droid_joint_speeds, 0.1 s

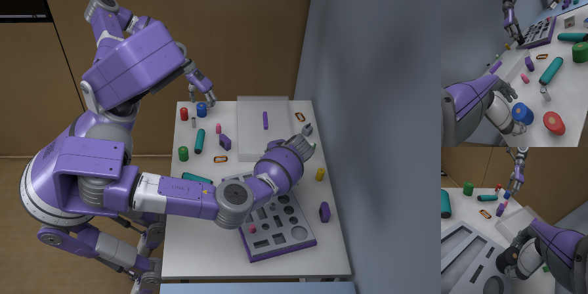R joints 108 10 -90 62 113 -62 -63, 536 86 82, 0 0 -100, -26 97 0, 39, tips 15 19 124, 24 73 126, 6 73 125, -11 43 56. L joints 96 117 -102 122 115 -25 -51, 287 422 64, 0 0 -100, -87 49 0, 55, tips 15 -12 125, 24 -82 126, 6 -82 125, -10 -41 66. Torso joints 380. Base. Camera 350 -761 1141, 1 66 -75, 100 -1 0

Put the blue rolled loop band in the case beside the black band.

[-0.06, -0.03, 0.00, -0.06, -0.02, 0.02, -0.05, 0.75, 0.000, 0.000, 0.000, 0.000, 0.000, 0.000, 0.000, 0.000, 0.000, 0.000, 0.000, 0.000, 0.01, -0.05, -0.09, -0.04, 0.02, 0.07, -0.06, 0.43, 0.000, 0.000, 0.000, 0.000, 0.000, 0.000, 0.000, 0.000, 0.000, 0.000, 0.000, 0.000, 0.000, 0.000, 0.000, 0.00]
